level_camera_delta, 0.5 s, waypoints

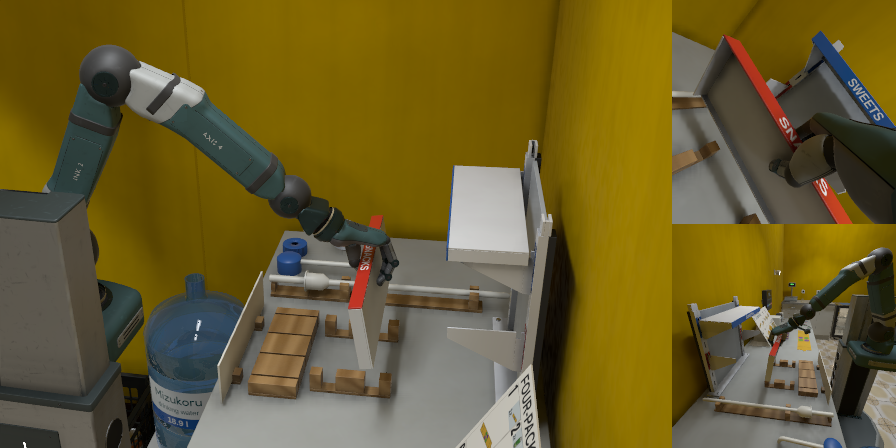R 75 777 1322, 24 97 -10, 96 -22 17, 0, tips 20 41 123, 22 55 123, 8 51 119. Base. Camera 965, 0 45 89, 100 0 0

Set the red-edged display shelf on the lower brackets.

R514440498492496436500t500521490i499489495m497491494 B500500500
